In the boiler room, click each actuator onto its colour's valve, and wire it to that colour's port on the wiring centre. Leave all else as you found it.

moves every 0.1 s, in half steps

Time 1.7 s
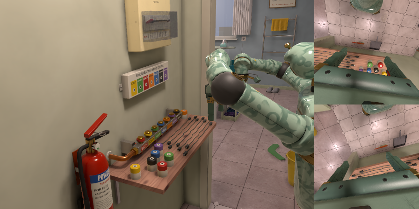C517 R605608578500600500448500415110e671571605 L557594500500600499449500414110e549547429

R502498499 L502498499
R502496499 L502496499
R502488499e503486498 L502488499e508484497
R502476499e505474494 L503476498e514468495
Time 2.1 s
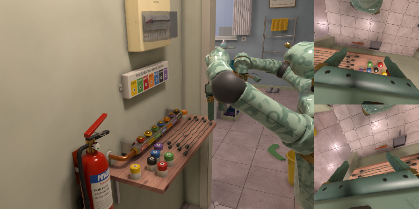C517 R605607578500600500448500415110e671570604 L557593500500600499449500414110e550546429

R503464498501500502500e508460491 L503464498501500502500e518458494
R503458498e507454490 L505456496e519454496
R502450499e506450488 L502450499e520450497
R502448499e506446488 L503446500e522448499
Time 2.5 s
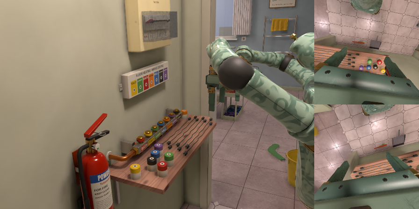C517 R606599577499600500448500415110e672561602 L558584500500600500449500414110e554536428

R502452499e506450488 L502454499e517454500
R502456499e506454491 L502458499e514458499
R500458500e506454491 L500458500e514458499
R500460500e506456491 L500460500e514458499
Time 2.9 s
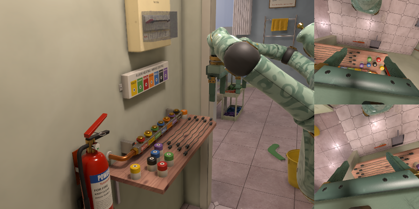C517 R606588577499600500448500415110e673551600 L558574500500600500449500414110e558527428

R502460499e506456491 L502462499e512460499
R502458499e506454491 L502458499e512458499
R500456500e506450491 L500454500e513456501
R500458500e506452491 L500456500e513456501
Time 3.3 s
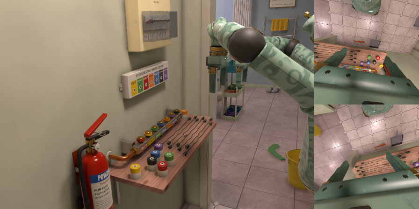C517 R606580577499600500448500415110e674541598 L558566500500600500449500414110e560518428

R500456500e506452491 L500456500e512458499
R502458499e506454491 L502458499e510460500
R502456499e504454492 L502458499e510458500
R500456500e504452492 L500458500e511456502
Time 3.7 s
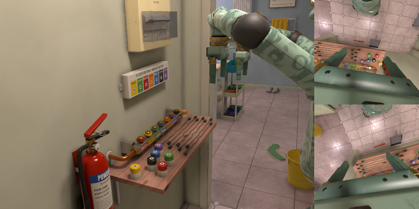C517 R606570577499600500448500415110e675531596 L558556500500600500449500414110e563509428

R500456500e503450490 L500456500e511456502
R500458500e504452492 L500456500e510458500
R500456500e504452492 L500456500e508458501
R500454500e503450490 L500454500e508456501
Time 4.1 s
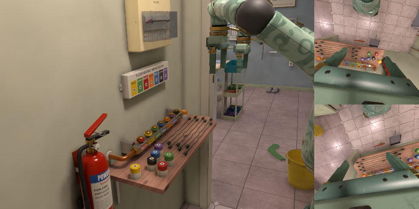C517 R606561577499600500448500415110e675521594 L558547500500600500449500414110e565500429

R500454500e503450490 L500454500e508456501
R502458499e501452492 L500458500e508458501
R500460500e502454493 L500460500e507460502
R500466500e501456494 L500466500e504464502
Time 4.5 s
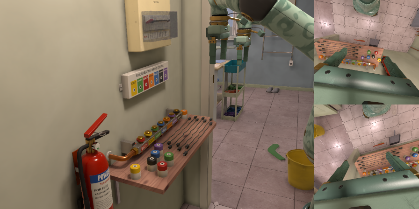C517 R606554577499600500448500415110e676511592 L558540500500600500449500414110e566491429

R500474500500500500500e501464494 L500474500e501470502
R500484500e500478497 L499486498499500498500e501482502
R500494500e499490498
L500498500
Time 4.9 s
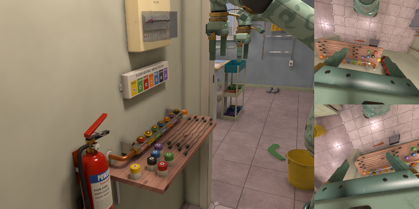C517 R606550578500600500448500415110e676506592 L557536500501600499449500414110e567487429

hold
hold
hold
R502498499500500500460 L498512487502500503497
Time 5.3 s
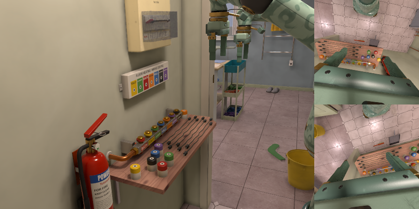C517 R606550578499600500448500415110e676506592 L557536500500600499449499414110e567487429

R500498500500500500460 L493530473504500505491
R500498500500500500460 L489556451505500506500
R500498497500500500478 L483576433506500508492
L481590420507500510500
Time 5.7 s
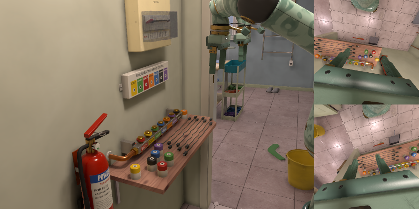C517 R606550578500600500448500415052e676506592 L554550489495600503449500414093e562492418

L479596414506500511492
L478600412506500511500
L479600414506500511492
L479600414507500512500
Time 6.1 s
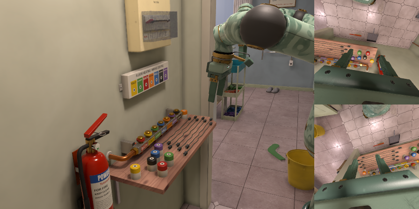C517 R606550578500600500448500415052e676506592 L550571471487599508449500414077e558505398

L478600412507500512492
L478600412508500511500
L476600413508500511492
L476600413507500512500
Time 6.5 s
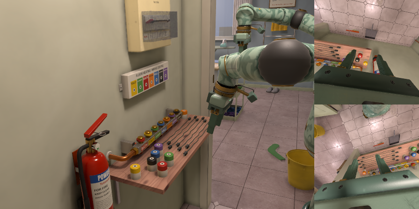C517 R606550578500600500448500415052e676506592 L546592453479597513448501414061e562521378

L477598415505500514494
L480594418506500511500
L481586424506500511497
L485564442504500509500
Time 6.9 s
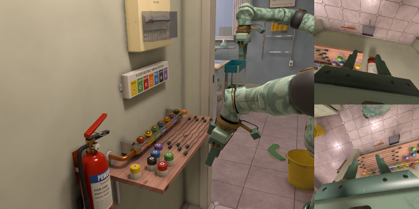C517 R606550577500600500448500415052e676506592 L542611437472595517448500414052e572532363

L490542463
L494520482
L500506493501500502500
hold
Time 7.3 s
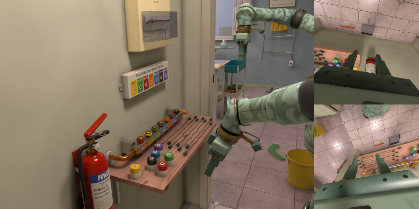C517 R606550578500600500448500415052e676506592 L541615433471594518448500414052e575534360

hold
hold
hold
L498498501
hold
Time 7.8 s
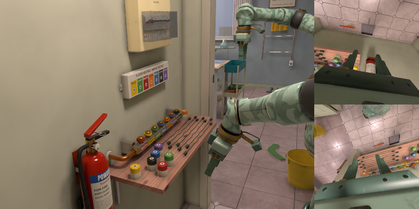C517 R606550578500600500448500415052e676506592 L541615434470594518448500414052e575534360

hold
L501498502
hold
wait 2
R498502497498502501500
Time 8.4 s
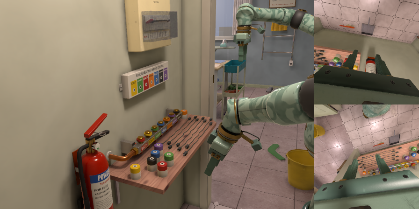C517 R606550578500600500448500415052e676506592 L541615434470594518448500414052e575534360

R494506489495504504500
R489512481491504504500
R483516470488508507500e495516504
R477520462482510509500e495516504
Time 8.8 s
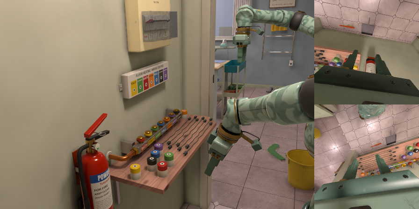C517 R604552575497600496446495416052e675508592 L541615434470594518448500414052e575534360

R474522452476514511500e496520505
R470522443471520511500e492528506
R467522432464524512500e493536508
R464518424457528512500e497544510
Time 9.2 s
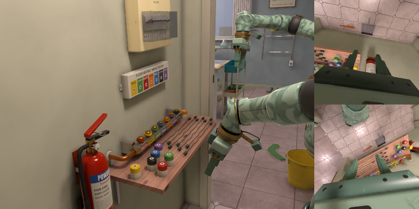C517 R597557562487596476436474428052e674513593 L541615434470594518448500414052e575534360

R464510417450534510500e499544508
R462502411442540505500e500548507
R460492408434546501500e500554507
R459476411425550496500e502556506
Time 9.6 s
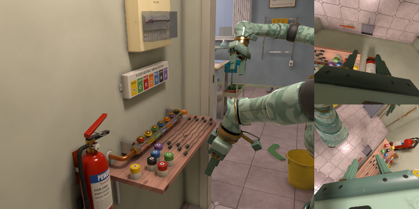C517 R590559547475583450424451457052e673523595 L541615434470594518448500414052e575534360

R458464419417554489500e506558505
R457452432410558482500
R456442448401560474500
R456434470393560467500
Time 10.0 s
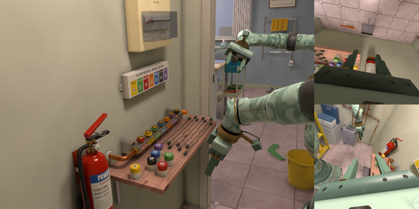C517 R580549530454542422414458528052e674535595 L541615434470594518448500414052e575534360

R453432497386560460500
R453436524378560453500
R454448552372558448500
R460466577369554447500
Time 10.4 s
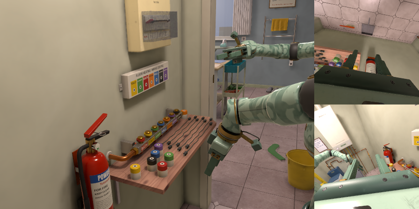C517 R570536534428497431434531568052e678547595 L541615434470594518448500414052e575534360

R467492597369552447500
R477520611368550446500
R491548616369550447500e539562482
R507576614372552450500e541556482
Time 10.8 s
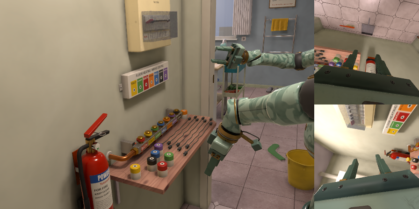C517 R565539555405484472478595520052e686559592 L541615434470594518448501414052e575534360

R523600605377554451500e543550481
R539618593383554452500e542546479
R557632577391554453500e543540478
R571638559400554455500e545536480
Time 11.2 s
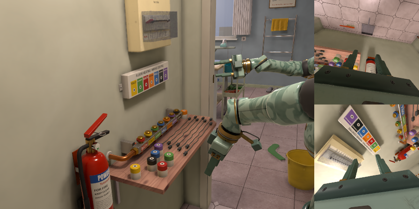C517 R572562574401512512504582443052e695568588 L541615434470594518448501414052e575534360

R585636542408554456500e545530480
R595630524418554456500e542526479
R603620511428552456500e540522480
R607608501439548458500e539518482
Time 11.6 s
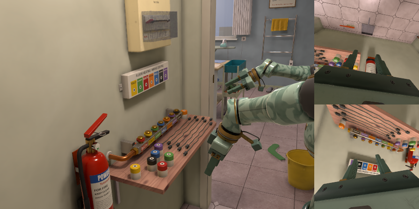C517 R590589581419553525493534406052e704574584 L541615434470594518448501414052e575534360

R608594492448546459500e537516483
R605578487454542462500e533512483
R598564485464538464500e529508486
R591552485471534467500e527506485
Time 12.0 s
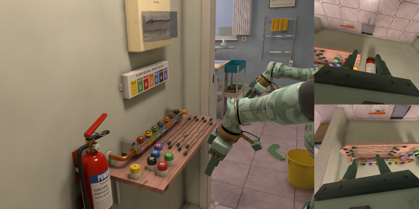C517 R611606578444580523470506405052e712576581 L541615434470594518448500414052e575534360

R583542484476530471500e523504488
R573532484481524474500e520504490
R561524488486520478500e517504493
R548518492490516483500e512502493
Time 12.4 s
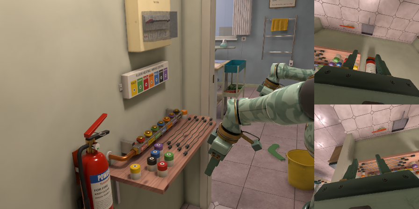C517 R626613575463591519454500411052e716577578 L541615434470594518448500414052e575534360

R537512493493512488500e509500496
R524506495496508491500e506500498
R513502498e502500499
hold
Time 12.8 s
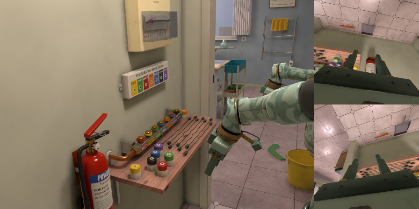C517 R631615574470594518448500415052e718577578 L541615434470594518448500414052e575534360

hold
hold
hold
B502499500
B506498501
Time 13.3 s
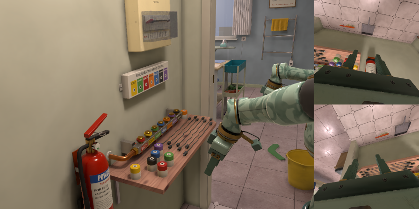C517 R631615575471594518448500415052e718577578 L541615434470594519448500414052e575534360

B509497501
B512496501
B515494501
B518493502
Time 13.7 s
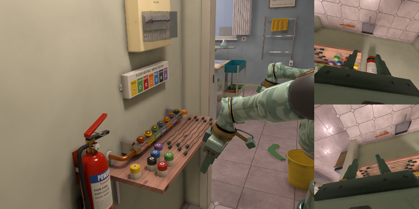C517 R627615579471594517448500414052e714577582 L537615438470594518449501414052e572534364

B521492503
B523492503
B526491503
R500500500 B528490503
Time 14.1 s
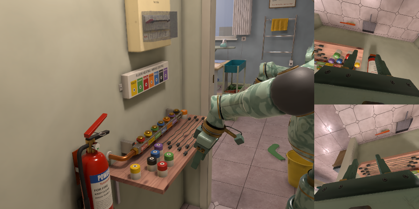C517 R619615587470594517449500414052e707577590 L530615445470594518449500414052e567534371

B530489503
B531488503
B533487504
B534487504
